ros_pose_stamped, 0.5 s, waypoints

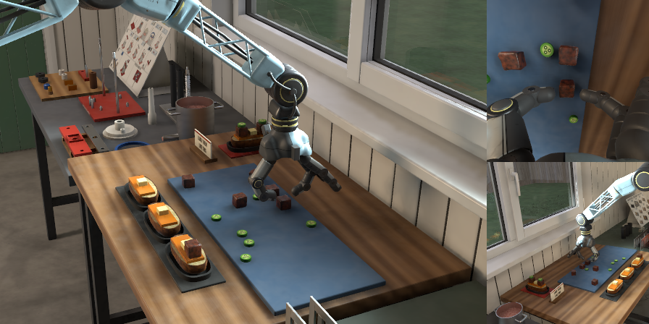R 926 -57 43, 2 0 -100, 99 -11 2, 41, tips 0 -34 157, 30 125 157, 0 31 160, -30 124 157. Base. Camera 126 -1288 800, 44 79 -42, 87 -49 0
pose: {position: {x: 0.9257, y: -0.0568, z: 0.0432}, orientation: {x: 0.745, y: 0.667, z: 0.007, w: 0.008}}
gripper: {position: 0.0412}
thumb: {thumb_x: 0.0000, thumb_y: -0.0338, thumb_z: 0.1575}
index: {index_x: 0.0303, index_y: 0.1248, index_z: 0.1569}
middle: {middle_x: 0.0000, middle_y: 0.0307, middle_z: 0.1599}
ring: {ring_x: -0.0303, ring_y: 0.1242, ring_z: 0.1568}
base: {forward: 0.0000, left: 0.0000, turn_left: 0.000}

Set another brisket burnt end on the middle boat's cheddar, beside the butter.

pose: {position: {x: 0.9256, y: -0.0567, z: 0.0234}, orientation: {x: 0.745, y: 0.667, z: 0.008, w: 0.009}}
gripper: {position: 0.0282}
thumb: {thumb_x: 0.0000, thumb_y: -0.0278, thumb_z: 0.1575}
index: {index_x: 0.0303, index_y: 0.1247, index_z: 0.1570}
middle: {middle_x: 0.0000, middle_y: 0.0231, middle_z: 0.1598}
ring: {ring_x: -0.0303, ring_y: 0.1236, ring_z: 0.1574}
base: {forward: -0.0001, left: 0.0000, turn_left: 0.000}
